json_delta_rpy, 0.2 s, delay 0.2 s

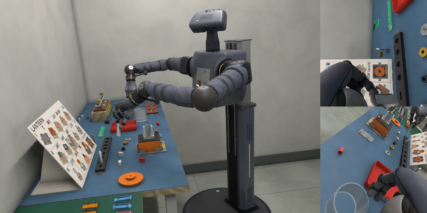R 347 -454 120, 0 0 -100, 33 94 0, 30, tips 15 24 124, 23 69 125, 6 69 125, -10 40 66, -22 39 60. L 590 6 144, 54 9 -84, -27 96 -7, 8, tips 15 -31 124, 15 -62 125, 7 -45 63, -10 -42 56, -22 -42 51. Base. Camera 904 1241 555, -38 -89 -26, -91 41 -9

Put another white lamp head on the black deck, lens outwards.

{"right": {"grip": 0.31}, "left": {"position": {"x": -35.7, "y": -7.2, "z": 7.8}, "rotation": {"roll": 0.0, "pitch": -3.4, "yaw": 12.5}, "grip": 0.00}}
